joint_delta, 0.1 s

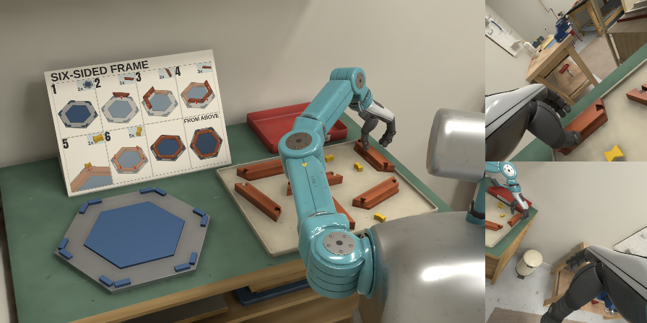R joints 165 68 -80 110 109 -115 47, 371 -333 300, 0 0 -100, 100 0 0, 96, tips 15 -12 123, 21 106 124, 4 106 125. L joints 111 10 -75 46 101 -72 -33, 688 31 53, 0 0 -100, -38 92 0, 40, tips 15 -19 124, 21 -74 125, 4 -75 125. Torso joints 144. Base. Camera -648 448 891, 83 -4 -56, -3 -100 3

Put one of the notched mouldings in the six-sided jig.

L496502500501498503498501t500500500i500500500m500500500 B500500500
